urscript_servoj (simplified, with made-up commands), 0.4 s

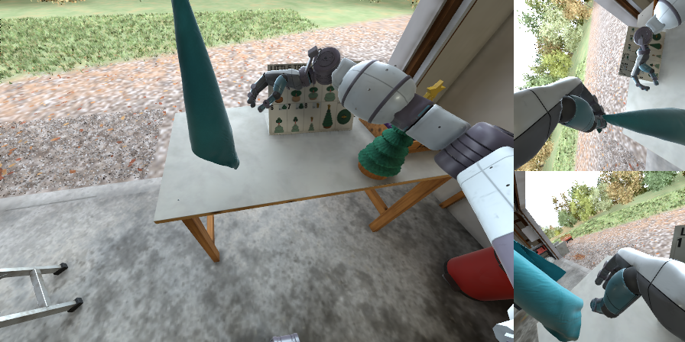R joints 93 48 -61 84 121 -55 9, 801 -121 225, -38 72 -58, 88 48 1, 32, tips 21 31 153, 30 84 154, 6 84 154. L joints 148 36 -82 108 76 -87 22, 705 52 561, 37 39 -85, -76 65 -3, 0, tips 25 -52 155, 32 -66 155, 10 -60 154. Torso joints 417. Base. Head -10 50. Camera 219 -13 564, 63 -12 -77, -18 -98 0
right: servoj([1.6310, 0.8320, -1.0583, 1.4720, 2.1184, -0.9653, 0.1575])
right: rq_move(185)
right: set_thumb([0.021, 0.031, 0.153])
right: set_index([0.030, 0.084, 0.154])
right: set_middle([0.006, 0.084, 0.154])
left: servoj([2.5823, 0.6206, -1.4252, 1.8803, 1.3190, -1.5197, 0.3759])
left: rq_move(255)
left: set_thumb([0.025, -0.052, 0.155])
left: set_index([0.032, -0.066, 0.155])
left: set_middle([0.010, -0.060, 0.154])
set_torso([0.417])
set_base([0.000, 0.000, 0.0000])
set_head([-0.1814, 0.8812])

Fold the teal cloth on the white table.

right: servoj([1.6370, 0.8068, -1.0524, 1.4369, 2.1310, -0.9912, 0.1382])
right: set_middle([0.006, 0.085, 0.154])
left: servoj([2.5506, 0.6768, -1.3913, 1.9260, 1.3356, -1.3973, 0.1437])
left: set_thumb([0.026, -0.090, 0.136])
left: set_index([0.028, -0.042, 0.144])
left: set_middle([0.007, -0.049, 0.148])
set_base([0.000, 0.000, -0.0001])
set_head([-0.1804, 0.8810])
